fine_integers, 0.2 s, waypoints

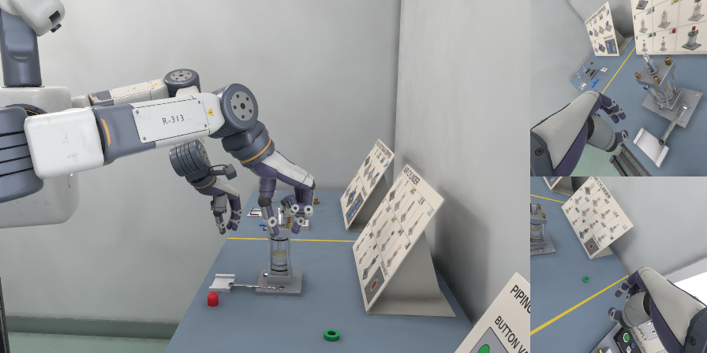R 500 -370 273, 0 0 -100, 98 17 0, 12, tips 15 28 124, 16 66 126, 7 44 74, -10 40 66, -22 39 60. L 474 48 148, 3 2 -100, -74 -67 -4, 20, tips 15 -29 124, 24 -64 126, 7 -65 125, -10 -40 65, -21 -39 59. Base. Camera 278 -1102 517, 24 95 -20, 97 -25 -1
50010,-37032,27258,-20153,-24036,18,1193,1514,2784,12422,1552,6590,12558,654,4365,7376,-1027,4029,6557,-2152,3895,5970,47426,4839,14772,-28367,12685,-259,1995,1496,-2942,12419,2425,-6406,12596,656,-6469,12494,-981,-4006,6510,-2143,-3943,5854,0,0,0

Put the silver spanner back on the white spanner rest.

50028,-37017,27273,-20154,-24037,17,1199,1498,2768,12423,1544,6575,12554,646,4312,7327,-1029,4028,6567,-2124,3899,5975,44058,4395,11873,-29093,10790,-100,2368,1499,-2716,12439,2374,-6637,12582,675,-6586,12476,-981,-4007,6596,-2104,-3945,5948,-2,-4,-2
